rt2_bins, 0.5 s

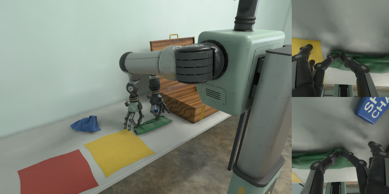R 563 -96 33, -20 0 -98, 0 -100 -1, 0, tips 0 -10 145, 23 78 145, 0 7 146, -23 86 142. L 561 78 32, -21 0 -98, -1 -100 0, 0, tips 0 9 145, 23 -78 145, 0 -8 147, -23 -78 145. Base. Camera -280 719 684, 70 -59 -41, -64 -77 2

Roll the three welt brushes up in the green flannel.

0 133 128 130 128 128 128 233 128 107 137 128 146 116 128 158 144 128 140 119 134 129 130 128 128 128 239 128 149 137 128 111 117 128 98 144 128 111 116 128 128 128
